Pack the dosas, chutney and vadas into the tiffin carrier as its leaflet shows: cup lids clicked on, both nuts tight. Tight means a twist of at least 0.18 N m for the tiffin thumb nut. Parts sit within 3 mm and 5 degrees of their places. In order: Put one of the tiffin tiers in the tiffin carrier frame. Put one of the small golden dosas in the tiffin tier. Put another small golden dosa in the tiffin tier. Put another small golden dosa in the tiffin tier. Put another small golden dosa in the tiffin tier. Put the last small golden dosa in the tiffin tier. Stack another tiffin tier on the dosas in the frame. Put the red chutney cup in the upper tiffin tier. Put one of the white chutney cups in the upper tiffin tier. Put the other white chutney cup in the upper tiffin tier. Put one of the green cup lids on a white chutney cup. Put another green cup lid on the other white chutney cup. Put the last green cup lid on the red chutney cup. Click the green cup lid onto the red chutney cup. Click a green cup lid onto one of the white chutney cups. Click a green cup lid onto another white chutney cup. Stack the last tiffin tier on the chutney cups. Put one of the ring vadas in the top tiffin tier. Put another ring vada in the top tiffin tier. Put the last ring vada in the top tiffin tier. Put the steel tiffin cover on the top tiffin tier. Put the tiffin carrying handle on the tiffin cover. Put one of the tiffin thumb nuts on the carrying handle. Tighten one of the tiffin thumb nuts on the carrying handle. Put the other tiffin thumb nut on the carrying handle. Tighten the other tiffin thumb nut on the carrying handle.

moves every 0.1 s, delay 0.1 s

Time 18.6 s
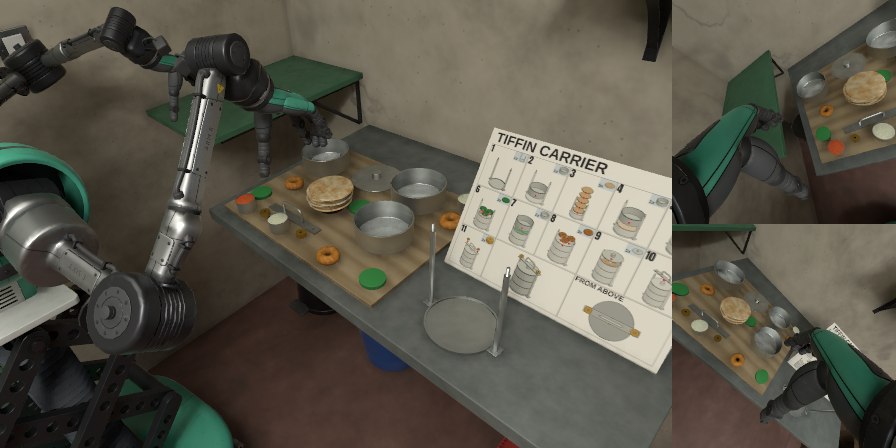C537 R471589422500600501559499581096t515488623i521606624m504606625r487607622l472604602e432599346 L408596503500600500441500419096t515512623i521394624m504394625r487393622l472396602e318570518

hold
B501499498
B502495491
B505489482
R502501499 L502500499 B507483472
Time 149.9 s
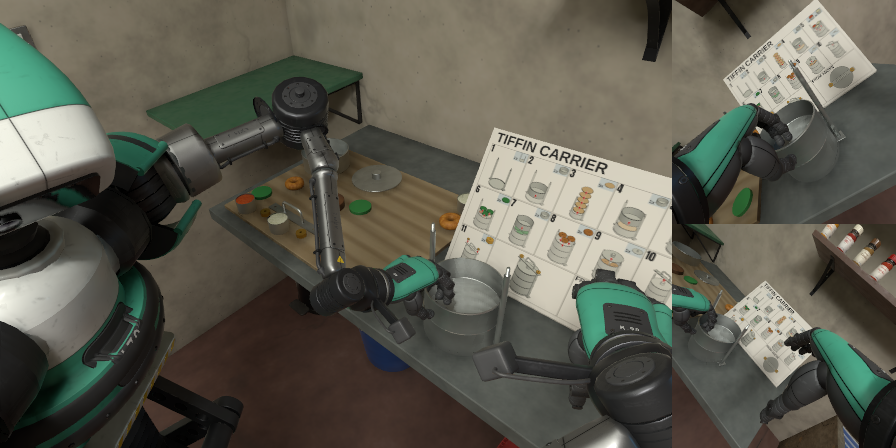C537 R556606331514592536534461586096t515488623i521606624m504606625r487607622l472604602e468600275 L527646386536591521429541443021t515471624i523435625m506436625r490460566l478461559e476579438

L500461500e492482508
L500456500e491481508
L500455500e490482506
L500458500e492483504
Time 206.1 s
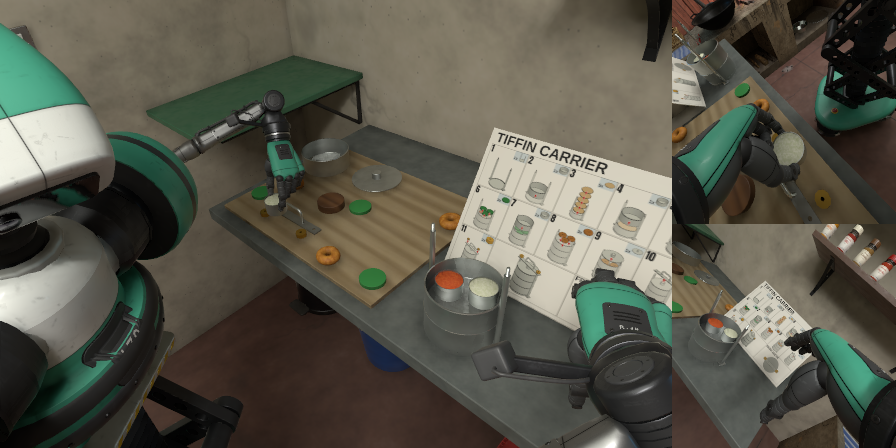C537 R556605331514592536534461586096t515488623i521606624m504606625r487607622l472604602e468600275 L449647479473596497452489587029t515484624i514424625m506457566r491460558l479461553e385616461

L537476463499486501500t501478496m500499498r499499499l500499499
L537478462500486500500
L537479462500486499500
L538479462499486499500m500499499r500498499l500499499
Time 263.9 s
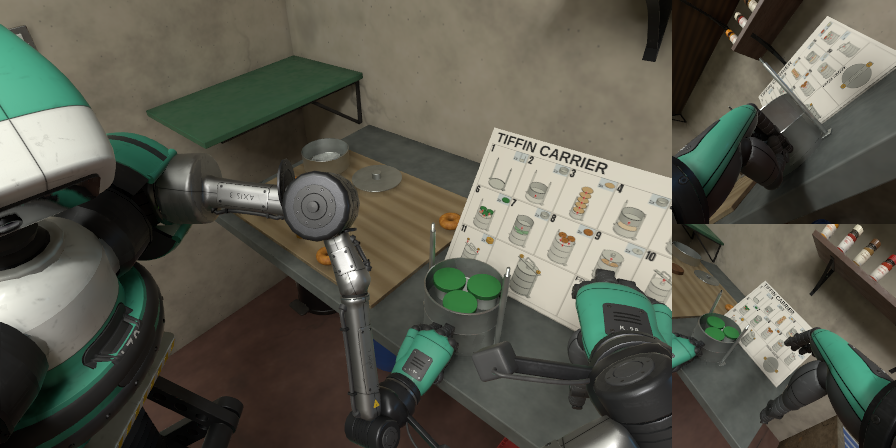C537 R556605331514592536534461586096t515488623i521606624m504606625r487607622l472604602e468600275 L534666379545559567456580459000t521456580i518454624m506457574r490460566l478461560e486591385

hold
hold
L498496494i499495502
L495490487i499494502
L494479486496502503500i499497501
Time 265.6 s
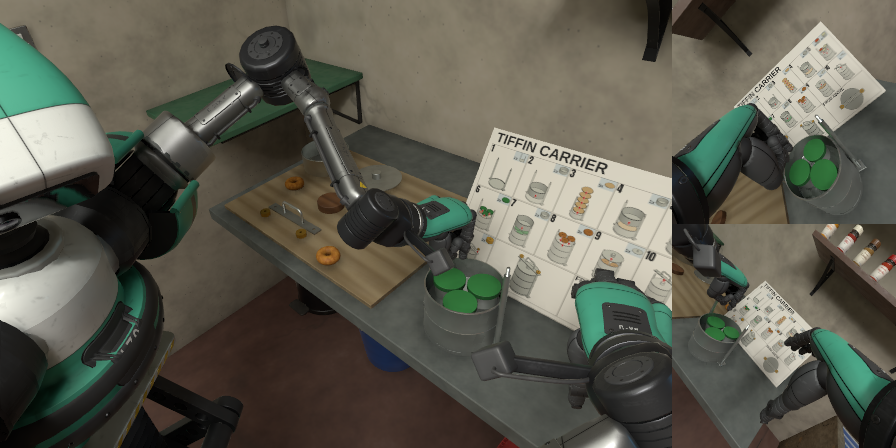C537 R556606331514592536534461586096t515488623i521606624m504606625r487607622l472604602e468600275 L537620391527594521422534447000t521456580i517452625m506457574r490460566l478461560e469559438

L506481516496502503500
L503491507
L501496502
hold
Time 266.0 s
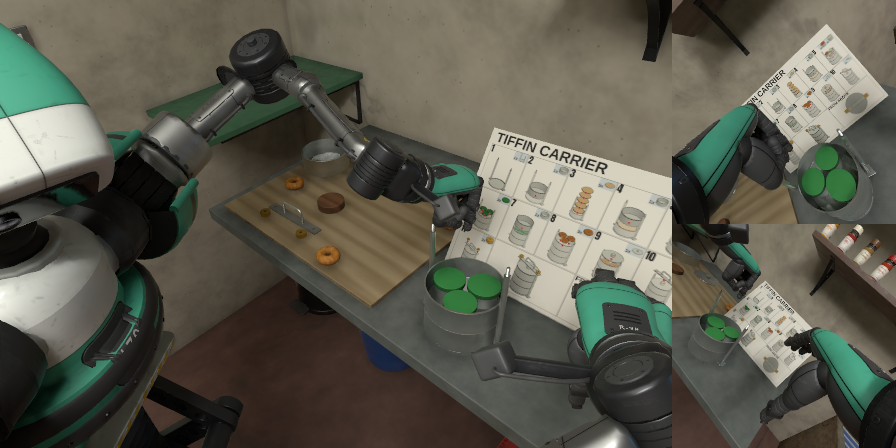C537 R556605331514592536534461586096t515488623i521606624m504606625r487607622l472604602e468599275 L540613396523596515420528447000t521456580i517452625m506457574r490460566l478461560e463561448

hold
Lt500500502i500497501m500500501
Lt499502518i499483504m500499512
Lt497519538i501467504m499486534
Lt495542540i503454500m499463546l501500500
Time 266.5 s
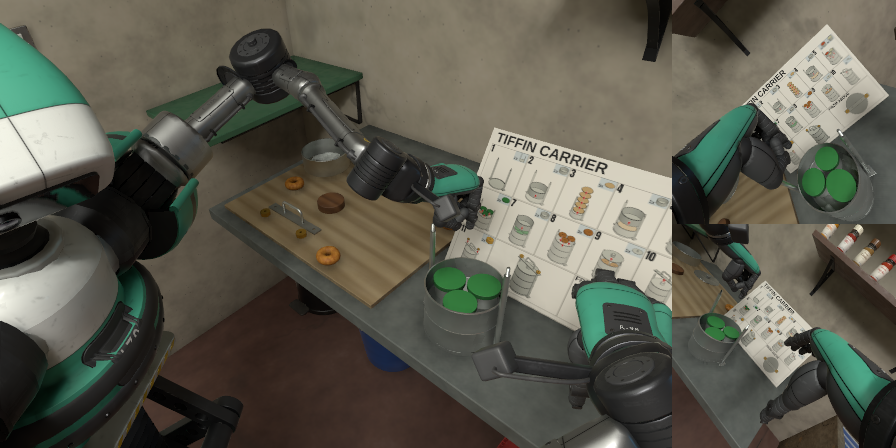C537 R556605331514592536534461586096t515488623i521606624m504606625r487607622l472604602e468599275 L540613396524596515420528447000t520456592i516441627m506457582r490460566l478461560e463561448

Lt496552523i506463497m501443535
Lt498536506i505479497m501452516
Lt499518499i504487497m501474502
Lt500507498m500490499
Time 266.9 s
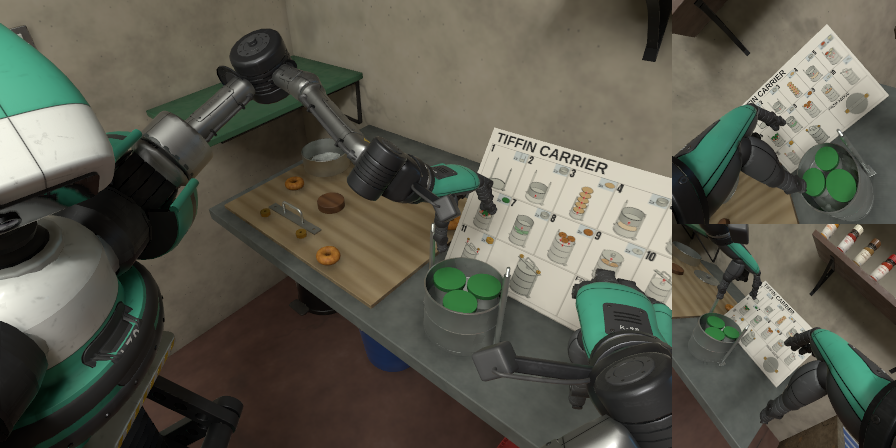C537 R556605331514592536534461586096t515488623i521606624m504606625r487607622l472604602e468599275 L540614396524596515420528447092t516507624i522402627m506399626r490460566l478461560e463561448

Lt500503499
hold
hold
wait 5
L496500508t500490501i500504500m500505500
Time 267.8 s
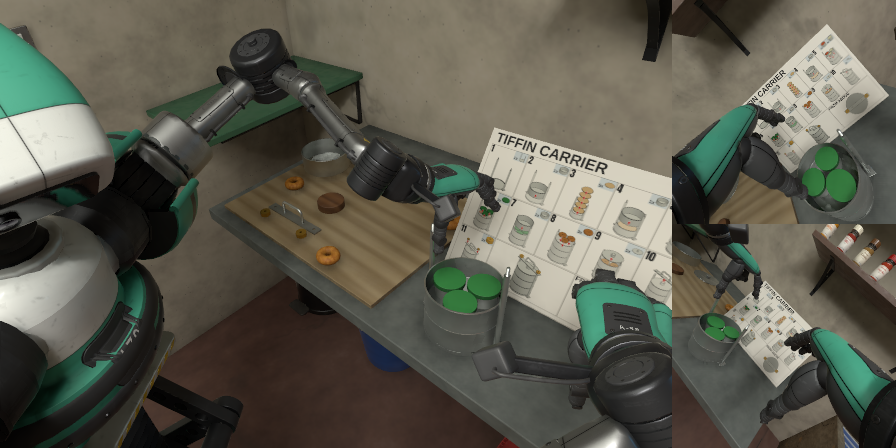C537 R556605331514592536534461586096t515488623i521606624m504606625r487607622l472604602e468599275 L540614396524596515420528447096t515512623i524396625m506394625r490460566l478461560e463561448

L491500518t500485501i500510500m500511500
L485500531t500484501i500510500m500513500
L480499542500499500500t500487500i500507499m500513500e468525535
L476499549t500486500i500508499m500512500e460534538
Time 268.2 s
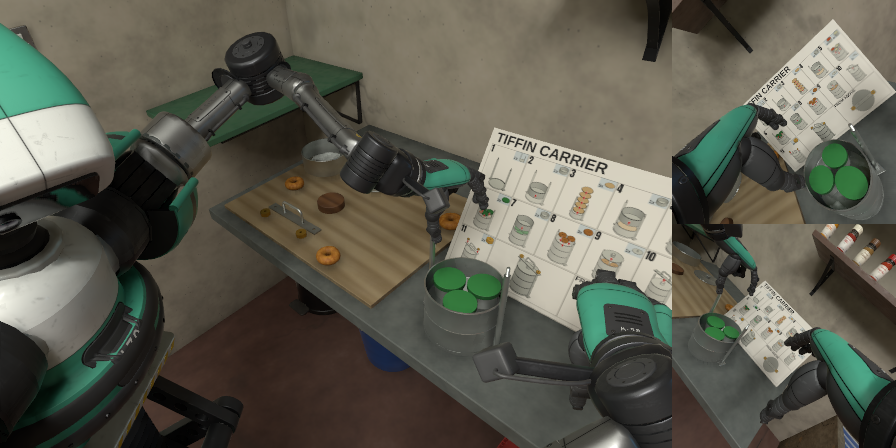C537 R556606331514592536534461586096t515488623i521606624m504606625r487607622l472604602e468599275 L536614403524596515420528447078t515498624i523406626m506404625r490460566l478461560e458564454

L475500551501499500500t499486500i500511500m500512500
L475502551501499499500t500487500i500512500m500512500
L475504551t500490500i500512500m500512500
L476507551t500492500i500512500m500512500
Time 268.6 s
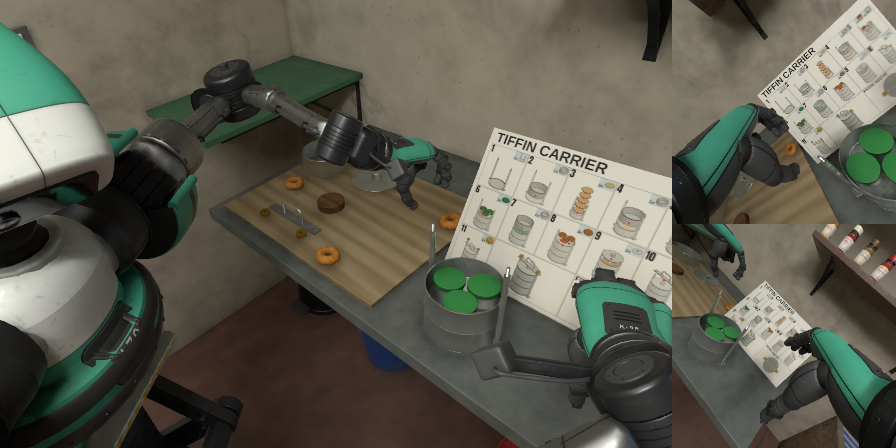C537 R556605331514592536534461586096t515488623i521606624m504606625r487607622l472604602e468599275 L526614424524596516421529446048t515482624i523418625m506419625r490460566l478461560e440580468

L476510551501499500500t500499500i500511500m500506500
L475512550t500498500i500505500m500505500
L474513549501498499500m500501500
L474513549t501487497i500505498m500506498r500500498l500500498
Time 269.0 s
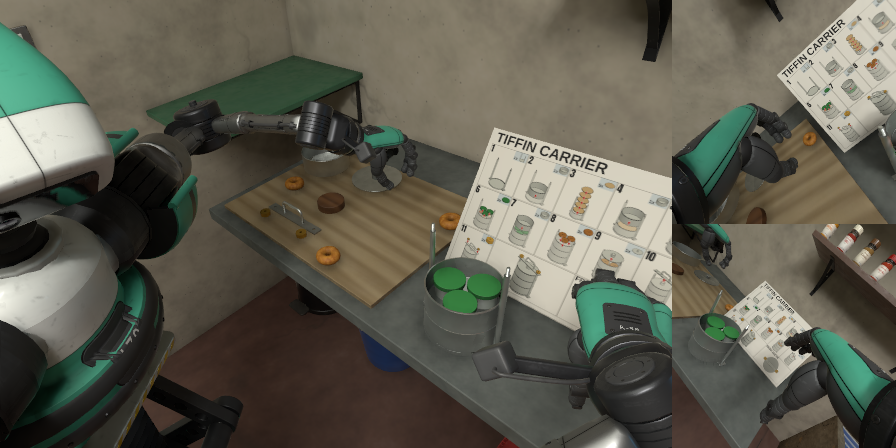C537 R556606331514592536534461586096t515488623i521606624m504606625r487607622l472604602e468599275 L516617444525595517421530446031t515476624i523431625m506430625r490460566l478461560e417599472

L474514549t500499500i500501500m500501500r500501500l500500499e449531486
L473514549500499500500t501492498i500505499m500505499r500500499l501500498e452528482
L473514549t499505501i500499501m500499501r500500501l501500501e456524480
L473513548501499499500e460515480
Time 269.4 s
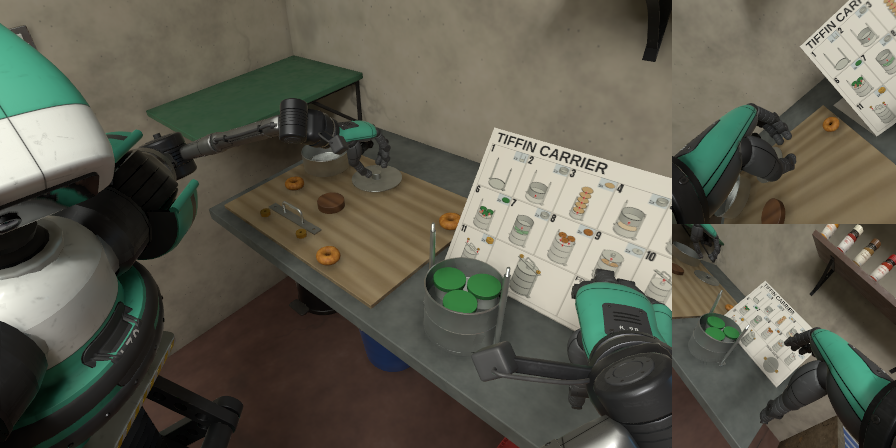C537 R556606331514592536534461586096t515488623i521606624m504606625r487607622l472604602e468600275 L505623464525595518422531445021t515470623i523434625m506434624r490460565l478461559e396612467

L472514548l500500501e464511480
L472513549501499499500e469510480
L473514549e472498485
L473514548500498499500e473489489
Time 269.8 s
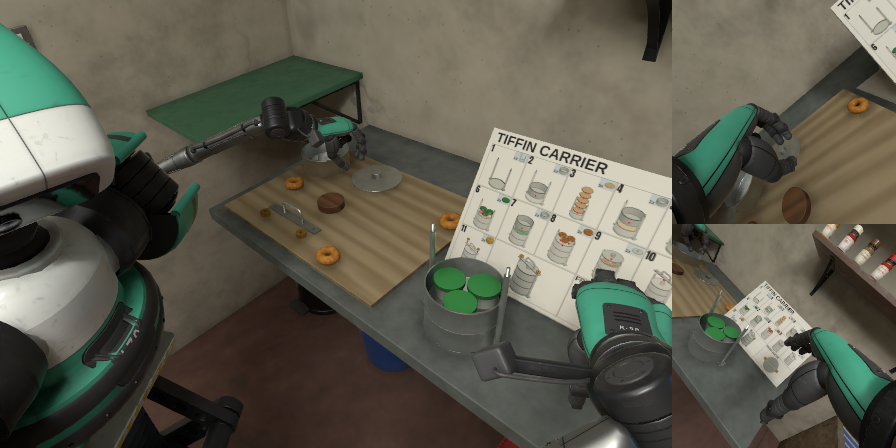C537 R556605331514592536534461586096t515488623i521606624m504606625r487607622l472604602e468600275 L494629484526595519423532444025t515473624i523433625m506433625r490460566l479461560e381617458

L472514548e480490491
L472514548e482487493
L473514549501499499500e485481497
L473513549e490484499
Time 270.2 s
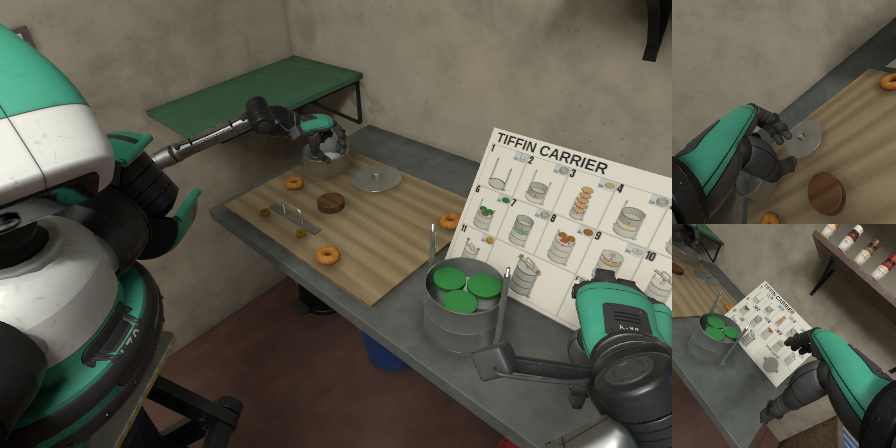C537 R556605331514592536534461586096t515488623i521606624m504606625r487607622l472604602e468599275 L482635504526595519424532443026t515473624i523433625m506433625r490460566l479461560e372613454

L472513549e495493499
L472513549501499499500
L473514548501498499500
L474513546
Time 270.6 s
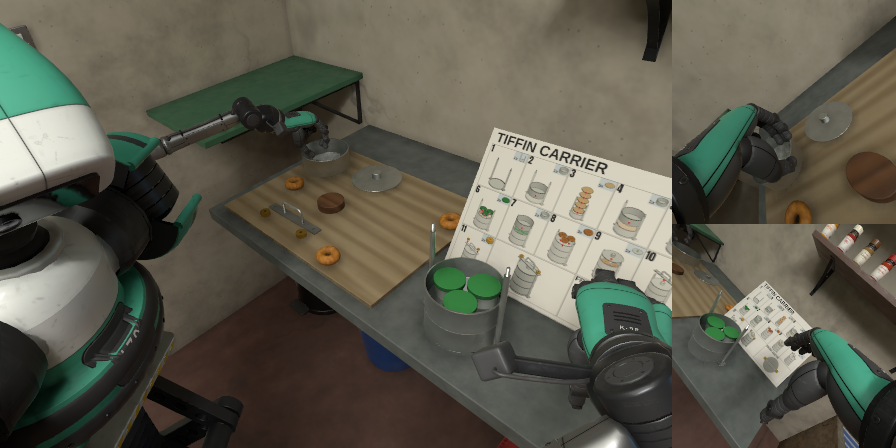C537 R556606331514592536534461586096t515488623i521606624m504606625r487607622l472604602e468600275 L471640524527594520425534443026t515473624i523433625m506433625r490460566l479461560e369608454

L476512542501499500500e509505505
L482509532
L489506520
L494502510
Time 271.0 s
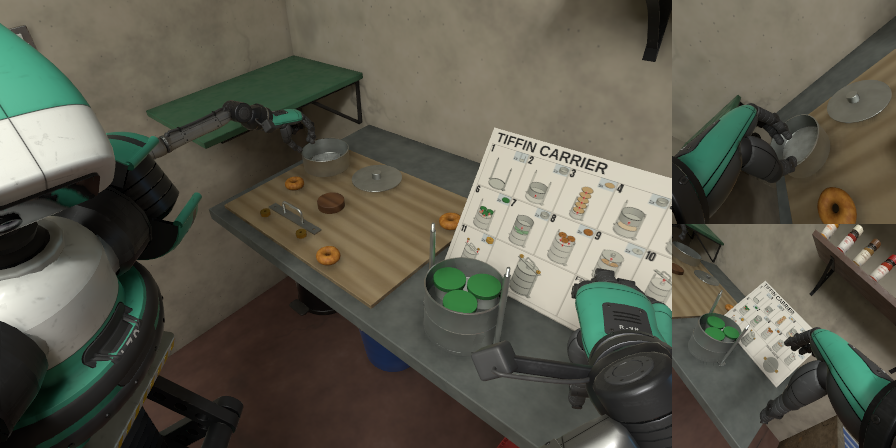C537 R556605331514592536534461586096t515488623i521606624m504606625r487607622l472604602e468600275 L461645541527594521426534442026t515473624i523433625m506433625r490460566l479461560e373609456

hold
hold
hold
L500509500
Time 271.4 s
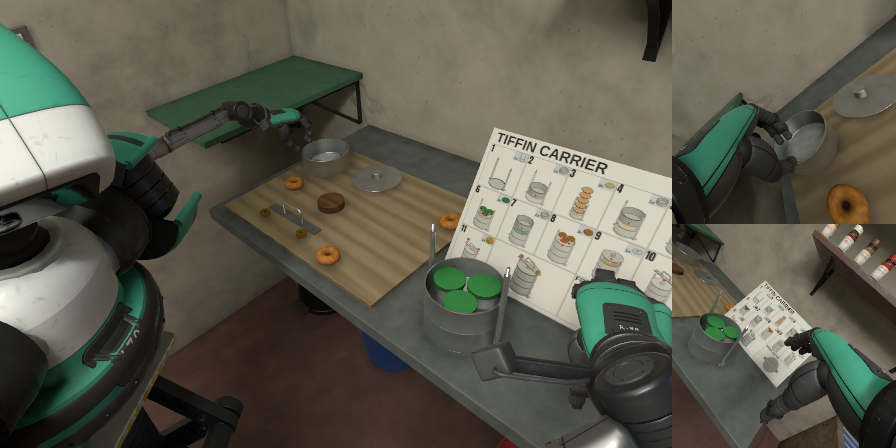C537 R556605331514592536534461586096t515488623i521606624m504606625r487607622l472604602e468600275 L460646544527594521426535442026t515473624i523433625m506433625r490460566l479461560e374609457

L499519501
L499525501
L500526500
L500523500
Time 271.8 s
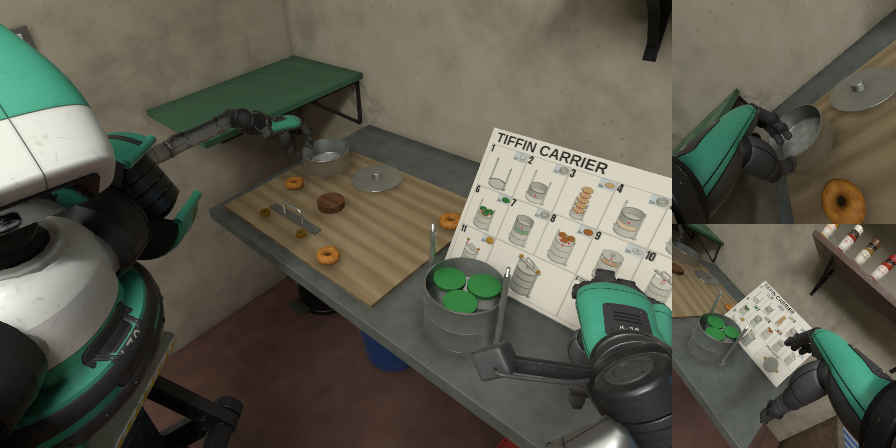C537 R556605331514592536534461586096t515488623i521606624m504606625r487607622l472604602e468600275 L460652544527594521426534442026t515473624i523433625m506433625r490460566l479461560e374612457

L500519500
L500510500
hold
hold
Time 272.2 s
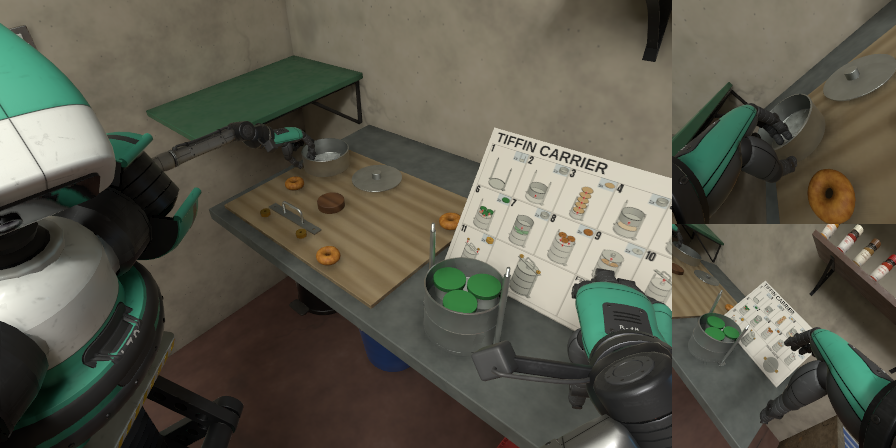C537 R556605331514592536534461586096t515488623i521606624m504606625r487607622l472604602e468600275 L460660544527594521426534442026t515473624i523433625m506433625r490460566l479461560e376615456

Lt500498500i500503500m500502500
L500500500t500496500i500505500m500504500
Lt500496500i500505500m500504500
Lt500496500i500505500m500504500
Lt500497500i500505500m500504500
